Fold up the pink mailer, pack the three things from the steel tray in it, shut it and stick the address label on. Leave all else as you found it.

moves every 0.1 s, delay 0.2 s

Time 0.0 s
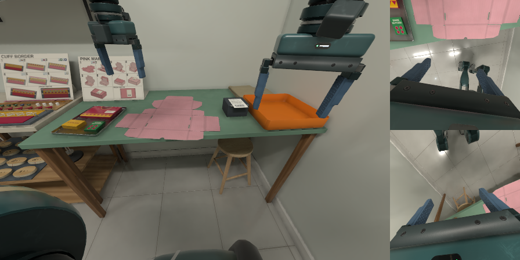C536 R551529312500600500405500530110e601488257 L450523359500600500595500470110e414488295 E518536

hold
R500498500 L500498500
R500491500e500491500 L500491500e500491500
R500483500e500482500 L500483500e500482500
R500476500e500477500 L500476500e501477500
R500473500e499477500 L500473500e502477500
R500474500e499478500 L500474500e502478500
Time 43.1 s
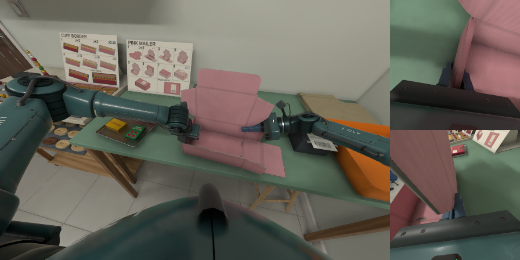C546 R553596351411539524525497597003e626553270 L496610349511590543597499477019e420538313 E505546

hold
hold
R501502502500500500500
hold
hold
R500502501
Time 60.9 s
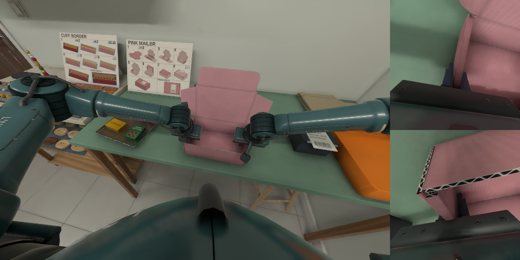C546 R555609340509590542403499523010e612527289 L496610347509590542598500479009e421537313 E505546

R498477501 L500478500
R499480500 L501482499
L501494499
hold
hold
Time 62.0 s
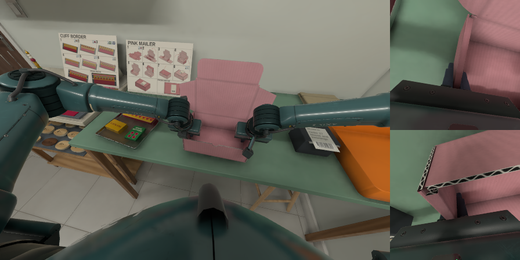C546 R555603340510590542403500523009e614524287 L496604347509590542598500479009e421534311 E505546

B519532491
B520534490
B520534490
B519534491
B518531492
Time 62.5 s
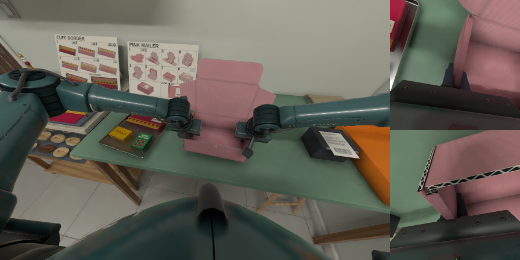C546 R555603340510590542403500523009e614524287 L496604347509590542598500479009e422534311 E505546

B516527493
B513522494
B509516495
B505509497
hold
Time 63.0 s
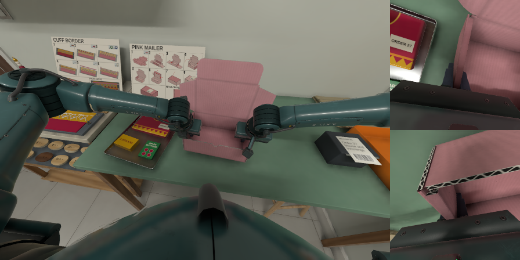C546 R555603340510590542403500523009e613524287 L496604347509590542598500479009e420534312 E505546

hold
hold
hold
hold
R505501509501497500500 L508502504499498500500
R511503518501495500500 L514504509499496500500
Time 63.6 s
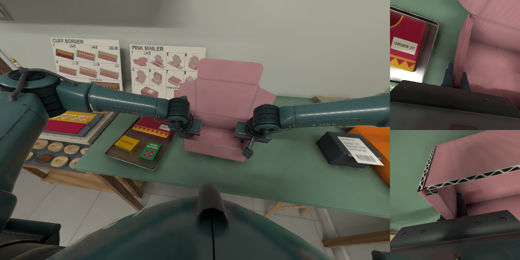C546 R555603340510590542403500523009e613524288 L496604347509590542598500479009e420534312 E505546

R514505523501494501500 L517506512499495500500
R513505522502495501500 L516508511499495499500
R509511517502496501500 L512512507499496499500
R504516511502497501517 L507516504499498500517
R501512505 L504512501
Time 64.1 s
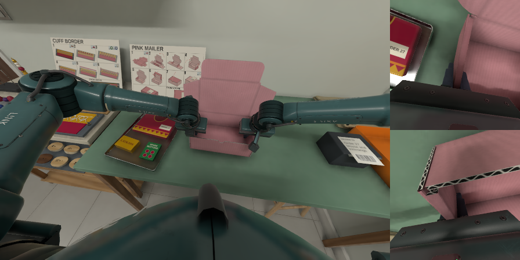C546 R561605349507590543401500516009e614526286 L502607352506590543599500486009e429537315 E505546

R499504502
L500503500
hold
hold
hold
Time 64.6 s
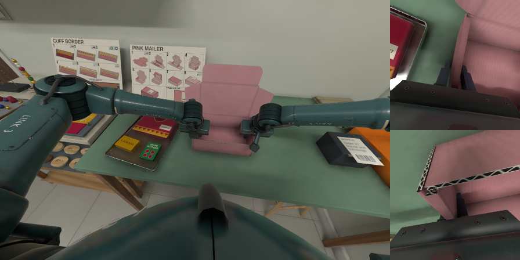C546 R562609351506590543401500514017e614528287 L503610353506591542599500487026e431538316 E505546

R501503500500500500500
R501500500 L500499500
R501483500 L500483501
R501464500501500500504 L499465501501499500504
R500453499 L499453501
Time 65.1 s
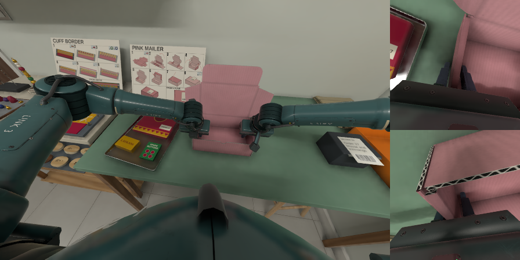C546 R562606351505590544401499514026e615526286 L504608352505591542599500487026e430537315 E505546

R498455499e501477493 L497455500500500500500
R484462499498501500500e489477504 L482462502498502501500
R467473498497502500504 L465473504497503501505
R452485497496503500500 L451485507496503501500
R446494497496504500500 L445496510496504501500
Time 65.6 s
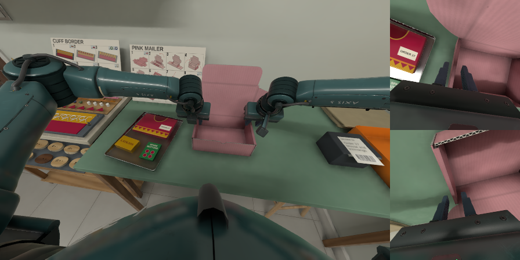C546 R557587350505590543401499514034e612516286 L498588353506591541599500486034e421526312 E505546

R445499496496504501500 L444504514496504501500
R444499497496503501505 L444508517496503501504
R444500498496503501500 L446510519497503501500
R443501500496503501500e448500520 L446511521497503501500
R444502503496503501500 L447511521497503501500
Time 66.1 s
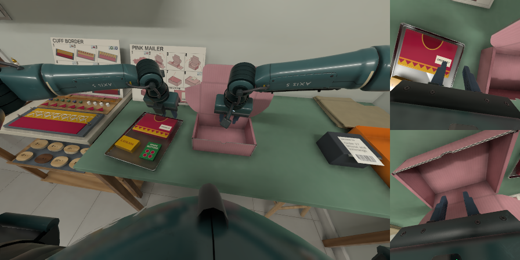C546 R526583348507593535402499521039e589514300 L467588361507594534598500479039e401529302 E505546

R445503506497503501506 L446511522497503501506
R445506509497503501500 L447511522497504501500e488502489
R447510512497503501500 L447511521497504501500e492502493
R456522515497503501500 L446510522497503501500
R468531515498502501500 L450510520497503501500
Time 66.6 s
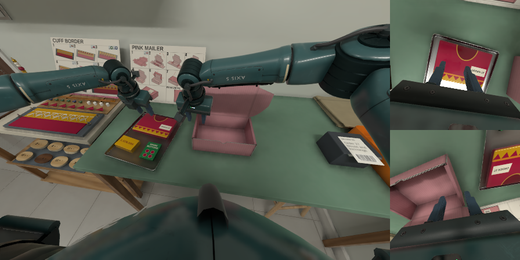C546 R499585351508596529404500527045e560518306 L441593370508596528596500473045e393531295 E505546

R484524510 L469507512498502501500
R495510505
L500499500
hold
hold
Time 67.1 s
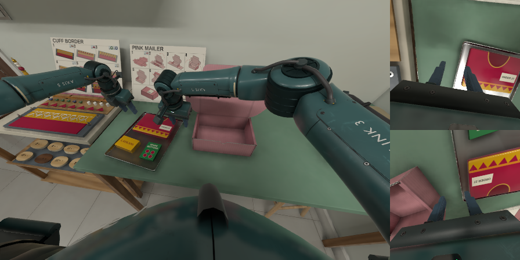C546 R487595355508596525404500529045e548527306 L424597376508597524595499470045e392534295 E505546

hold
hold
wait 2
R498508502 L500508500
R497517505 L500517500
R496522506 L499523499
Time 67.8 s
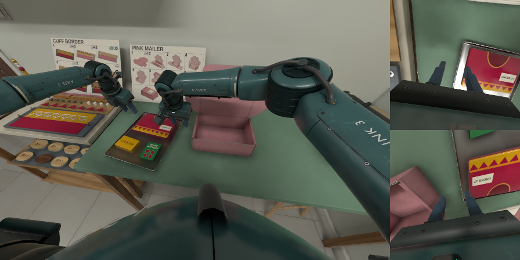C546 R487596356507596526404500529045e548528306 L424598376508597524595499470045e393534295 E505546

R498521505 L499521499
R498521502 L500521499
R499520502 L501520500
R497512502 L503513499
R494504502 L506504498
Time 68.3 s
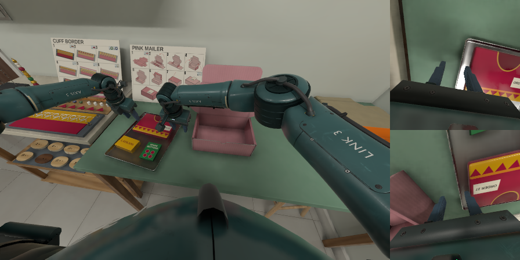C546 R486608358508596526404500529045e544535306 L424610376508597524595500470045e393539295 E505546

R492500502 L508500497
R492498502 L508498497
R493489501 L509489498
R493478500 L508478498
R493471499 L508471498
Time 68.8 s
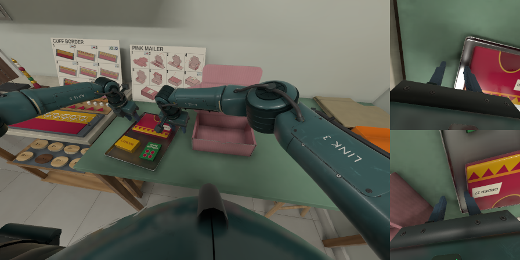C546 R485607359509596525405502530043e541536305 L425609375506597524596501471042e393538295 E505546

R493471499 L508472498
R493481500 L508482499
hold
hold
hold
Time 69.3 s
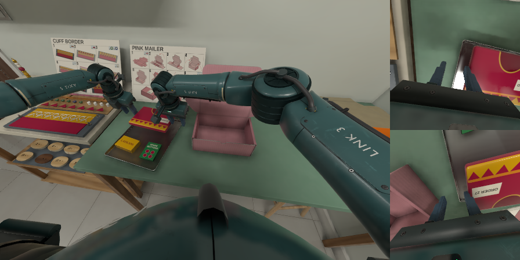C546 R485597359510596525405502530043e542530305 L425599375506597524596501471042e392535294 E505546

R503481489 L517482487
R513465479500498502500 L526466476499500498500
R527464476501497503500 L538464470500499498500e495484494
R537477477500496502500 L547477470500499498500e501487500
R544488481499496502500 L553488473499498498500e508490507
R547492484499496502500 L557492475499498498500
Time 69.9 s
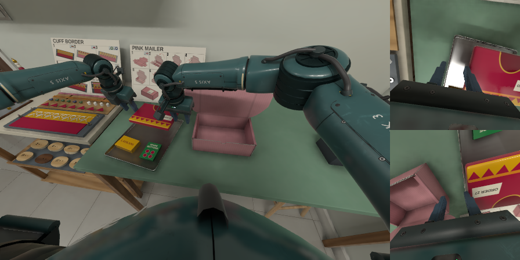C546 R497586350509596526404501527043e560519306 L437587366505597525596501474043e390529292 E505546

R548495489500496502500 L558495479499498498500
R549496493500496502500e552493486 L559497482500498498500
R549498495500496502500e550495483 L559499484500498498500
R550498495500496502500e548498480 L561499485500498498500
R549499496500496502500 L560499486499498498500
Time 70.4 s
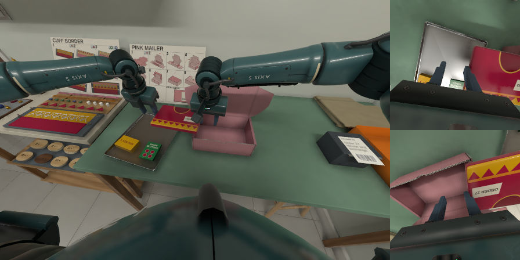C546 R525584345507596526402501521043e589515300 L464585357503597525598502480043e401526301 E505546

R549499497500495502500 L560499487500498498500
R549499497500495502500 L561499486500498498500
R548502497500496501500 L560502487500498497500
R539514502500497502500 L551514494500498497500
R525527507500497502500 L539527500
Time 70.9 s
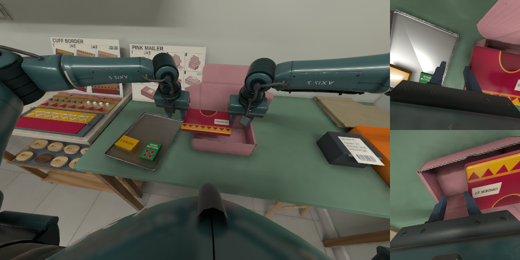C546 R551584344505596527401501515042e612517287 L490585352501597525599502486042e422524312 E505546

R511531508e504514500 L524531503
R500529505e498511505 L514529502
R494526503e495510507 L508527501
R493527502 L508527500
R493527502 L508527500
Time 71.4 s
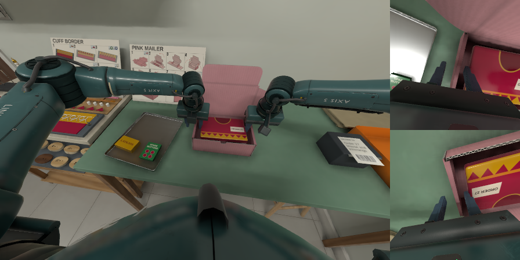C546 R563599347505596526401502513043e615524286 L501601353501597525599502488042e431532316 E505546

R494524502 L507524500
R495515501 L505515499
R498505500 L502505499
R500501500 L500501499
R502497499 L498497499
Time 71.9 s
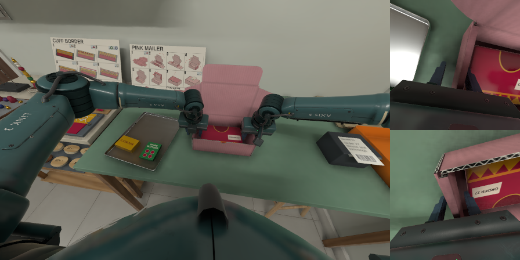C546 R563609347504596527401501513044e614529287 L501611353502597525599501488044e432537316 E505546

R502476499 L498478500
R502452500500501501496 L498458501
R505443498499508503500 L493449499499497499500
R509446497497515506492e509478485 L486453496498492499507e487474495
R514458496496523510500e510485484 L471469494497483499500e477481492
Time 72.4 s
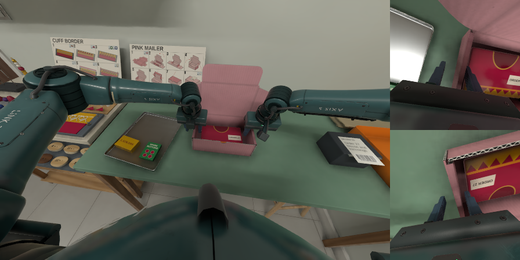C546 R565593347502596526401498516041e617523283 L499596353504597525599499488045e428530315 E505546

R517470496495528513494e512493483 L458488490496476498512e467492488
R519478495494531514500 L450501489494473497500e462499485
R519478495494532514493 L448506489494471497505e460502482
R519479495494531513500 L449508488494471497500
R519480495494531513493 L449510488494472497506
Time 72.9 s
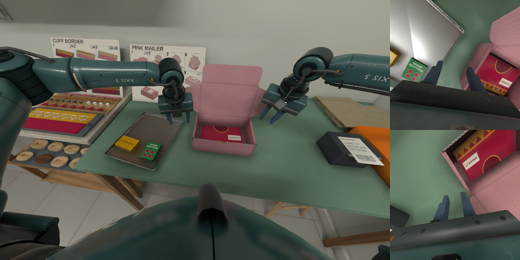C546 R573577344493598519420483558023e624518274 L481589349499598518597496525061e411526308 E505546

R519480495494531514500 L449510489494472497500
R519480495495531514487 L449509488494472498505
R519480495495531513500 L449509488494472498500
R518480495494530513500 L450509488495472497505
R518479495494531514500 L449509489495471497500
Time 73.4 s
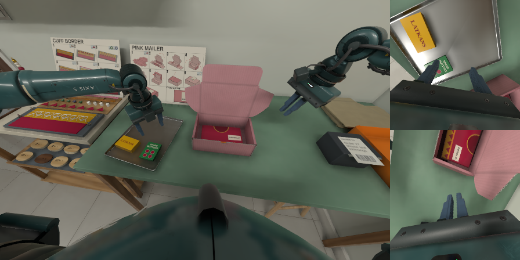C546 R583566342478596518470476592000e630519264 L454593342497600507571497570073e393530294 E505546

R517481495495529513500e507499483 L453508490495474498500
R511488497497518508500 L470505493496484499500
R505496499
L499500500500499500500
L501500501
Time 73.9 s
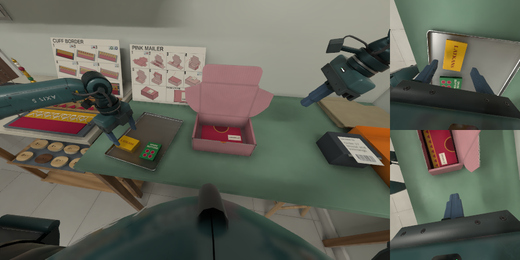C546 R590557340468592522518483597000e633519257 L432597336500600499537501593078e383532282 E505546

hold
R499500500500500500500 L500502500500500500497
L497513501
L494526502
L495533502e500507502
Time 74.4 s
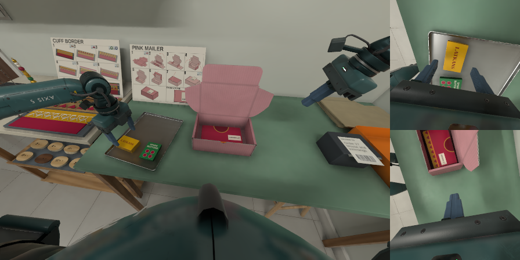C546 R590558339468592522518483597000e633519257 L432598336500600499536501593075e383533282 E505546

L498531501e502506503
L499520500
L500507500
hold
L500500500500500500474
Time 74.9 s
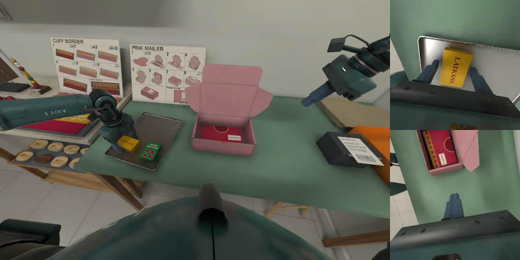C546 R590558339468592522518483597000e633519257 L430611337500600499537501593075e383536283 E505546

hold
hold
hold
hold
hold
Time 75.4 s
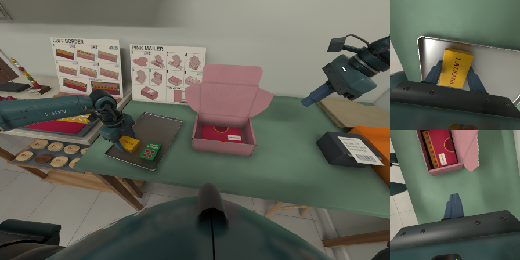C546 R590557339468592522518483597000e633519257 L430611337500600499537501593054e383536284 E505546

L500498500
L500488500
L500477500
L500470500
L500472500
L500482500
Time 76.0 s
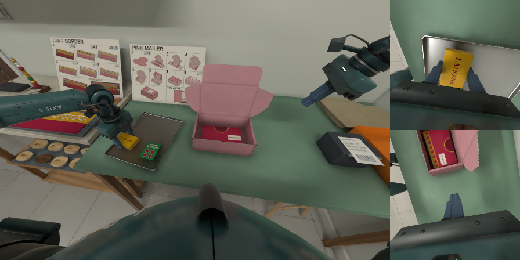C546 R590557340468592522518483597000e633519257 L430602337500600499537501593054e382534282 E505546

hold
hold
hold
L509478501500499500500
L520459502500498500500
R501500500 L539465504500497500500e518485523
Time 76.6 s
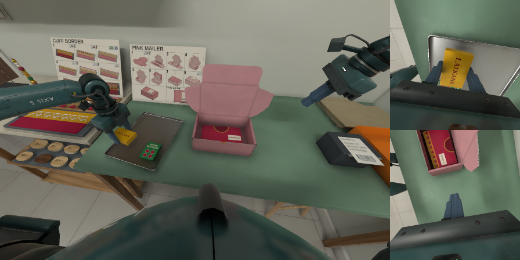C546 R590558339468592522518483597000e633519257 L431598337500600499536501593054e383532282 E505546

L554486505500496500500e529488534
L563497506500495500500e537491539
L565500506500495500500e543495539
L565500506500495500500e546495536
L564500506500495500500
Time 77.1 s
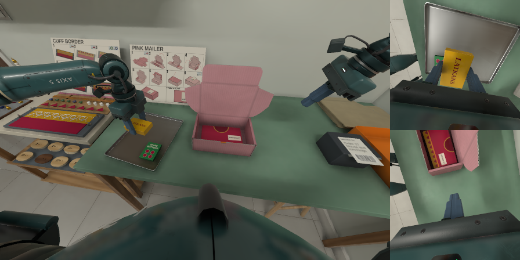C546 R590558340468592522518483597000e633519257 L456587340500600499530501595054e398526299 E505546

L563500506501495499500
L564500506501495499500
L563500507500495499500
L564500507500495499500
L564503506501495500500
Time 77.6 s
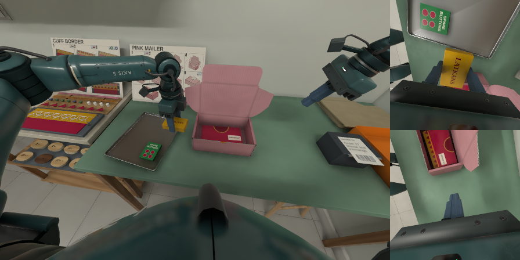C546 R590558340468592522518483597000e633519257 L490587344500600499521501598054e426526314 E505546

L560508506501496500500
L543527504501497499500
L524544503
L509541502
L502526501
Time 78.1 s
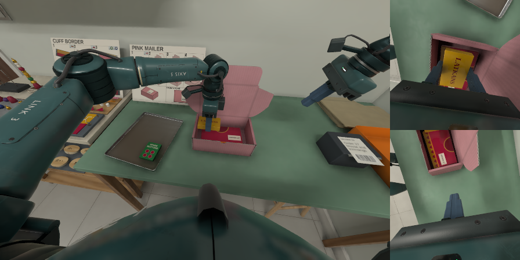C546 R590558340468592522518483597000e633519257 L518594347500600499513501599054e451532317 E505546

L499516501
L499514500500500500513
L499509501
hold
hold
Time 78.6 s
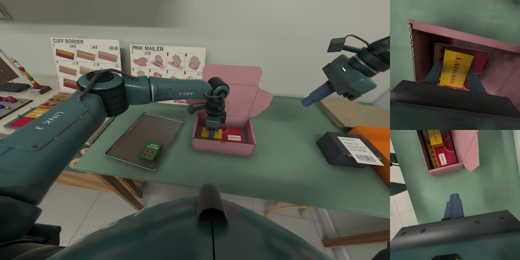C546 R590558340468592522518483597000e633519257 L520607347500600499513501599067e453537317 E505546

L500496500
Re500500500 L499476499e498484500
L496456499500502500500
L484454496500512500500
L471465491500523501505
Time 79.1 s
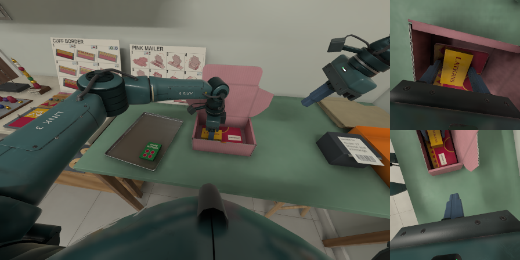C546 R590558340468592522518483597000e633519257 L519597347500600499514500599067e451532317 E505546

L462481489500530501500
L459493488499533500500
L457500488499533500500
L457501488500533501505
L458502488500533501500
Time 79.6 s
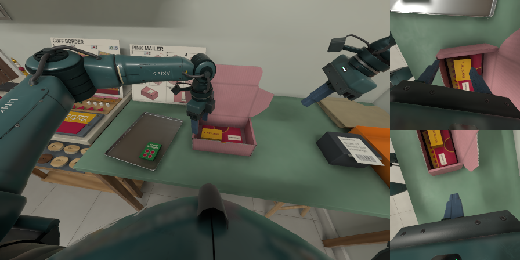C546 R590558340468592522518483597000e633519257 L502588342500600499557500582072e430526315 E505546

L458504488499534501500
L458507488499533500500
L458510488500533500507
L458513488500534500500e463504479
L459515488499533501500
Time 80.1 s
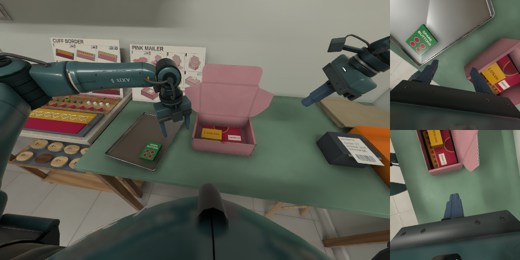C546 R590558340468592522518483597000e633519257 L480590335501600500594500535081e409529307 E505546

L459515488500533501500
L460514488500532501500
L475508493500520500500
L491503497
hold
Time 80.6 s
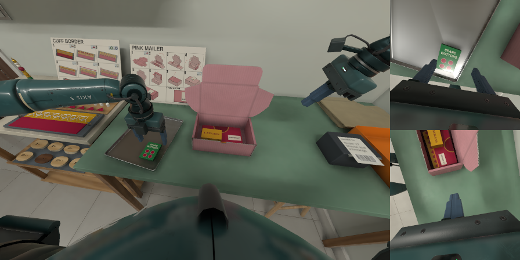C546 R590558340468592522518483597000e633519257 L459597329500600500597500478084e393532295 E505546

hold
L498514502500500501496
L497527503500499500500
L498534502
L499531501
